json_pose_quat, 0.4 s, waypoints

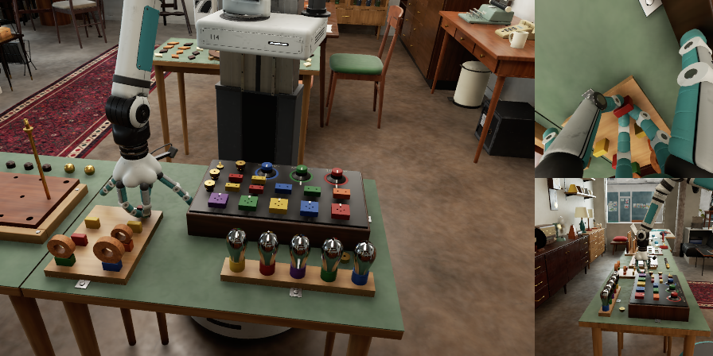R 573 -75 40, 0 0 -100, 98 18 0, 11, tips 0 -14 147, 106 -35 135, 8 11 148, -8 11 147, -112 -36 130. Base. Camera 1265 425 633, -82 -23 -53, -29 96 3
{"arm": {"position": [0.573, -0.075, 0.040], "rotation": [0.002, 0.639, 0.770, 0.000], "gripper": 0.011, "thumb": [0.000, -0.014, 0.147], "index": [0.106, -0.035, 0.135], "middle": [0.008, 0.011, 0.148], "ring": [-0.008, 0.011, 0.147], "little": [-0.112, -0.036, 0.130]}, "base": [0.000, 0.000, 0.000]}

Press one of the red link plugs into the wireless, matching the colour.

{"arm": {"position": [0.573, -0.074, 0.059], "rotation": [0.000, 0.639, 0.769, 0.000], "gripper": 0.016, "thumb": [0.000, 0.016, 0.124], "index": [0.099, -0.032, 0.140], "middle": [-0.009, -0.013, 0.127], "ring": [0.007, -0.011, 0.128], "little": [-0.102, -0.034, 0.138]}}
